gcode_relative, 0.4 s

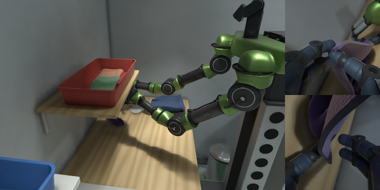R 814 -353 37, 65 42 -63, 53 34 77, 16, tips 0 -17 146, 12 17 147, -12 17 147. L 737 -239 195, 74 -59 -31, -61 -41 -68, 0, tips 0 3 144, 12 -5 146, -12 2 144. Base. Camera 399 963 806, 12 -90 -43, -99 -14 0

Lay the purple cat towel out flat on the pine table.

T1 G91 G1 X-0.4 Y-1.0 Z0.9 A0.0 B0.0 C0.0 S1.7
T1 M100 (thumb) 0.0 5.9 0.0
T1 M100 (index) 0.0 -5.7 0.1
T1 M100 (middle) 0.0 -5.7 0.1
